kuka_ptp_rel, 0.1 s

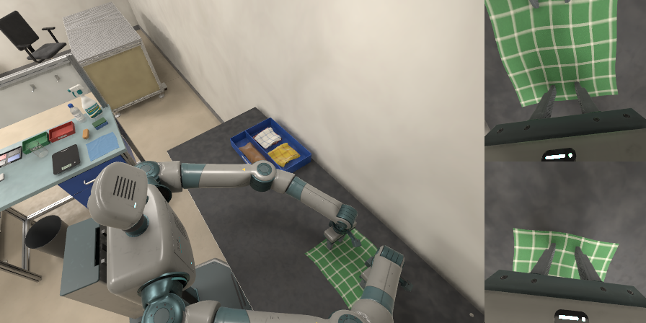R joints 89 30 -119 65 102 -63 -69, 735 -297 14, 0 0 -100, -98 -19 0, 49. L joints 78 -10 -98 43 86 -77 -25, 700 -115 14, 0 0 -100, -98 -19 0, 48. Torso joints 751. Base. Camera 308 -421 1150, 12 63 -77, 93 -35 -13

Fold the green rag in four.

R: PTP_REL {A1 -0.23, A2 -0.10, A3 0.05, A4 -0.30, A5 0.00, A6 0.07, A7 -0.16}
L: PTP_REL {A1 -0.12, A2 -0.11, A3 0.01, A4 -0.30, A5 -0.03, A6 0.05, A7 -0.17}
